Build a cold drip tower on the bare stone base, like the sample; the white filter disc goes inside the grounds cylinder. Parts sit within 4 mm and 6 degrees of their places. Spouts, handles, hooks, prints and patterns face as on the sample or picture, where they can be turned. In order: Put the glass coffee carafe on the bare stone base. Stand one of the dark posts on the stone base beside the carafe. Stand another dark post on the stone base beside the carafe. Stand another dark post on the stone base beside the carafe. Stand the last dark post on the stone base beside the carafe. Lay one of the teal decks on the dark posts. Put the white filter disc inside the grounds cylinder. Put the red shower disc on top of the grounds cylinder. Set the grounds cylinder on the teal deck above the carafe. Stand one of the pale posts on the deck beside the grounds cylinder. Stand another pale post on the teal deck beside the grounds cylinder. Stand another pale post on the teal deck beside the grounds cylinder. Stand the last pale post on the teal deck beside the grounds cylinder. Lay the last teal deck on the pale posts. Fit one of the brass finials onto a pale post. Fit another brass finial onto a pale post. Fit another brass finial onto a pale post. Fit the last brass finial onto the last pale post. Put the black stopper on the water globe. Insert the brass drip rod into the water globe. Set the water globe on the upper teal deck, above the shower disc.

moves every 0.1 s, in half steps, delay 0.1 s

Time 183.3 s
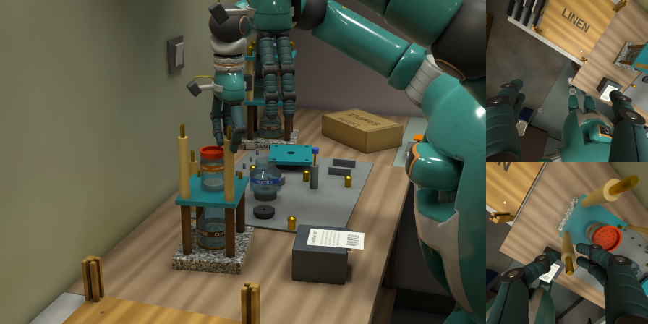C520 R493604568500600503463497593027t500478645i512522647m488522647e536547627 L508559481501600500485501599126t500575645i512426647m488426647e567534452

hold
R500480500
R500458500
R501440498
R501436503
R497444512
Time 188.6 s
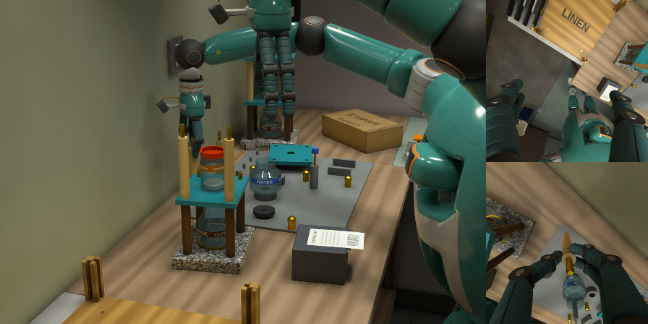C520 R470630636500600500463500593010t500486645i512512647m488514646e542566653 L508559481501600500485501599126t500575645i512426647m488426647e567534452

R508406440e498456475
R508410436e496458470
R508410431
R511420429
R510426428
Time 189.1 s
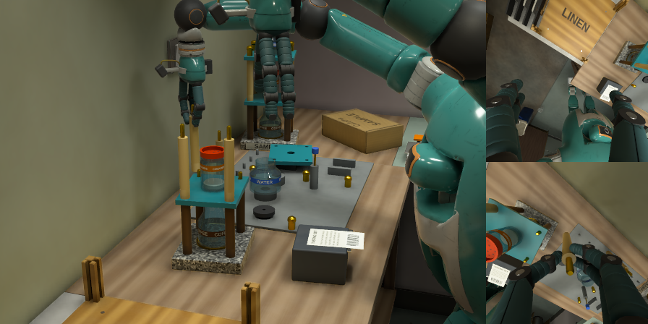C520 R472605619500600500463500593010t500486645i512512647m488514646e542555647 L508559481501600500485501599126t500575645i512426647m488426647e567534452

R509450439
R507474455
R503490477
R501496494
R500500500
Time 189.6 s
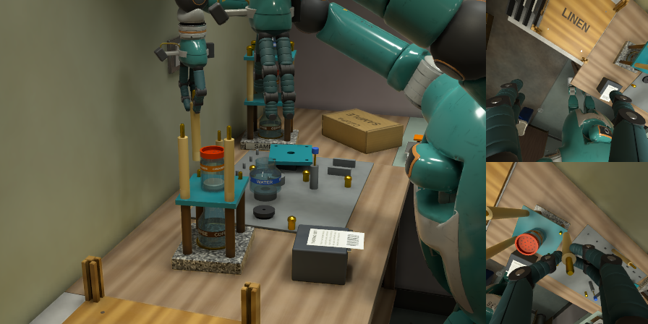C520 R473596607500600500463500593010t500486645i512512647m488514646e540550639 L508559481501600500485501599126t500575645i512426647m488426647e567534452

hold
R501502498
R504504486
R505508474
R504514476
R503518488
